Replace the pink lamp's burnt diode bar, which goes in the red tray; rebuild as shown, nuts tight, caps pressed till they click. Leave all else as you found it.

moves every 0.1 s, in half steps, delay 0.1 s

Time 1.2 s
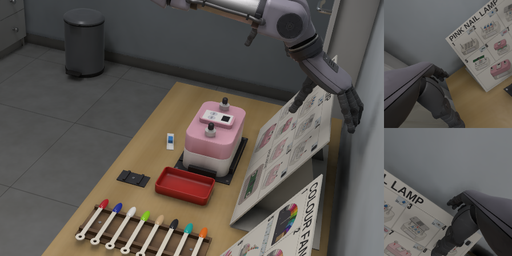C532 R576626474500600499595500469096t515488623i526605624m505606625r484606622l460602603e473557476 L565636580500600500405500530096t515512623i526395624m505394625r484394622l460398603e463571597

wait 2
Lr501511501l500502501
Lr504542494l505524507
Lr505562467l511553495
Lr503549448l512559467
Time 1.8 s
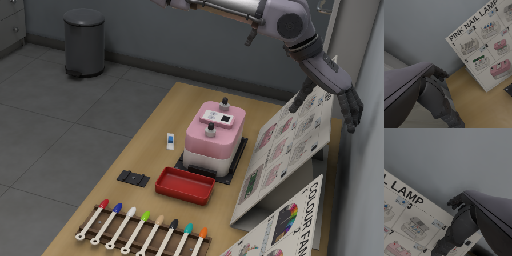C532 R576626474500600499595500469096t515488623i526605624m505606625r484606622l460602603e473557476 L565636580500600500405500530096t515512623i526395624m505394625r489451601l469441605e463571597

Lr501520459l507536454
Lr500503481l501509467
Lr500501493l499498486
Lr500500495l500499494
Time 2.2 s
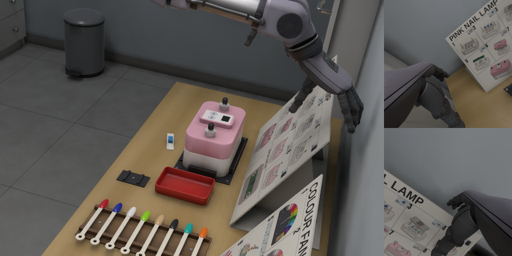C532 R576626474500600499595500469096t515488623i526605624m505606625r484606622l460602603e473557476 L565636580500600500405500530096t515512623i526395624m505394625r489460570l473462563e463571597

R496496495500500497500 L498498496t500496501i500503501m500504500
R491490486496502492500 L495496486500498500500t500493501i499507501m500507500
R478484472493506485500 L488494472t500491501i499510501m500510500r500500499
R468476459491508479500 L482490457500496500500t500490500i499510500m500510500
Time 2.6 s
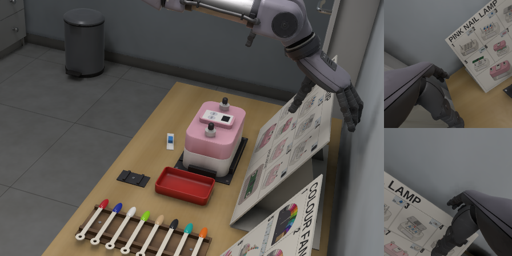C532 R573623469508600496594491467096t515488623i526605624m505606625r484606622l460602603e468561477 L563635575500600500404500529085t515504624i525404626m505403625r489460566l473462560e462571594

R457468447487512471500 L473486441500494500500t500490500i499509500m500511500
R446462434483518465500 L470482426500492500500t500489500i499510500m500511500
R440458429481520462500 L471480427500492500500t500489500i499510500m500511500
R439454431480518456500 L474482437500494500500t500489500i499510500m500510500
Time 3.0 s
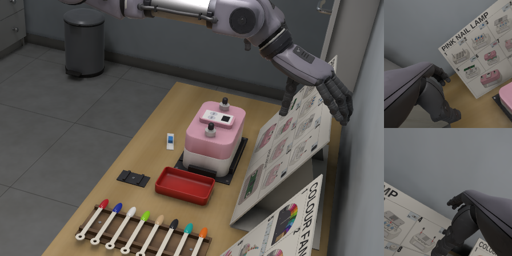C532 R563614455533593481583462458096t515488623i526605624m505606625r484606622l460602603e448569479 L557631561500600500403500523058t515490624i524417626m505417625r489460566l473462560e455572581

R437450440479512448500 L480488453500496500500t500489500i499510500m500510500
R441450452475502442500 L487494471t500490500i499510500m500511500
R449456485475482442500 L496496485t500490500m500511500
R459466530478460449500 L499498494t500492500i499506500m500505500
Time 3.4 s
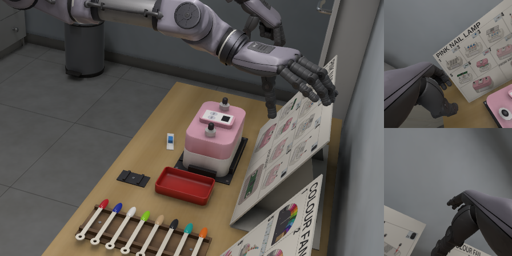C532 R552603448567568471562427472096t515488623i526606624m505606625r484606622l460602603e426572478 L554629555500600500403500522033t515477624i523428626m505430625r489460566l473462560e452572573

R472478566482448460500 Lt500497500i500505500m500504500
R480486586486444468500 L502500501500498500500t500501500i500502500m500501500
R482500590494444478500 Lt500491498i499506498m500506498r500500499l500500499
R480524589498442489500 Lt500499500i500501500m500501500r500499500l500500499
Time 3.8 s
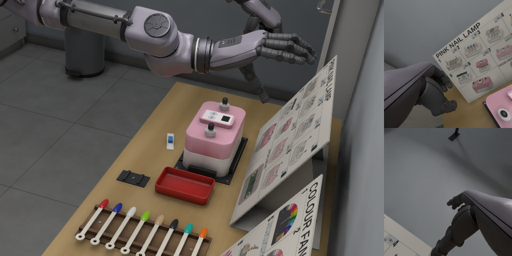C532 R549600464586551494551414499096t515488623i526606624m505606625r484606622l460602603e419572478 L555629555500600500402500521026t515474624i522433625m505433625r489460566l473462560e452572573

R476542584497442500500 Lt500495499i500503499m500502499r500500499
R474552577496444509500 Lt500503501i500498501m500498501r500500501l500500501
R472560569496448519500 Li500499500
R469566567494448525500
